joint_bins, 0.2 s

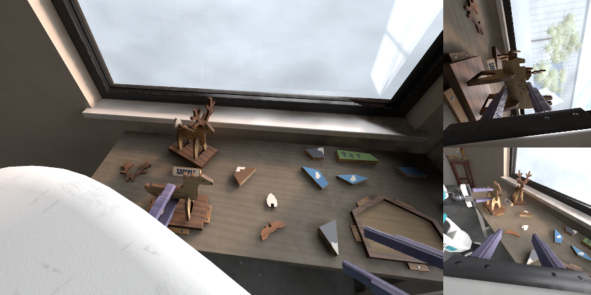R joints 15 69 -29 129 -77 44 -44, 374 -113 199, 22 82 -53, 97 -26 0, 83. L joints -47 45 -38 124 -100 -78 28, 275 313 121, 95 32 -1, 0 1 100, 54. Torso joints 369. Base. Head 35 46. Camera 135 46 589, 57 40 -72, 57 -82 0

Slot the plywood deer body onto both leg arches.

128 128 128 128 128 128 129 165 129 126 128 126 128 128 129 81 128 128 128 128 128 128
